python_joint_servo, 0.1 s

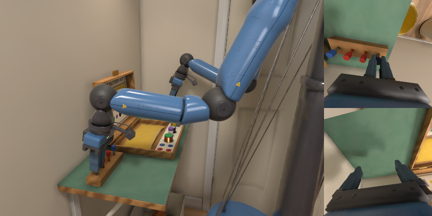R joints 6 0 113 4 -94 -10, 499 -244 112, 34 3 -94, -9 100 0, 94. L joints 23 17 84 3 -90 -17, 547 401 58, 20 2 -98, -10 100 0, 14. Torso joints 706. Base. Camera 174 861 430, 31 -90 -31, -94 -33 1
right.servo_j([0.102, 0.005, 1.979, 0.066, -1.642, -0.179])
right.gripper.move(0.094)
left.servo_j([0.403, 0.295, 1.463, 0.058, -1.566, -0.299])
left.gripper.move(0.014)
torso.move(0.706)
base.move(0.000, 0.000, 0.000)

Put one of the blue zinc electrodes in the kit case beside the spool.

right.servo_j([0.103, 0.005, 1.980, 0.067, -1.642, -0.180])
left.servo_j([0.399, 0.295, 1.526, 0.057, -1.627, -0.292])
left.gripper.move(0.000)
